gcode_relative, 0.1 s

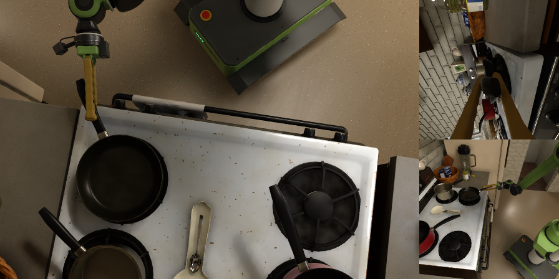R 790 213 72, 56 82 -15, -3 -16 -99, 19. Camera 680 538 1083, -8 -11 -99, -81 59 0

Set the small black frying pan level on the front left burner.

G91 G1 X0.0 Y0.0 Z0.0 A0.0 B0.0 C0.0 S0.0
